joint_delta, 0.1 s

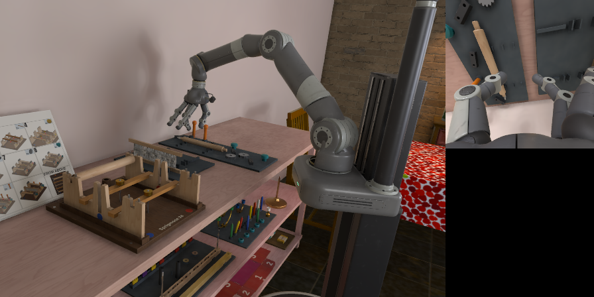R joints 47 43 10 69 -30 80 -110, 571 -447 140, 3 -1 -100, 64 77 1, 52, tips 0 -38 175, 30 125 157, 0 36 178, -30 124 157. Torso joints 720. Base. Camera 374 1137 543, 4 -95 -30, -99 -6 9

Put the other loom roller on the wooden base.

R533546502447480514395501t500499500i500500500m500500500r500500500 B500500500
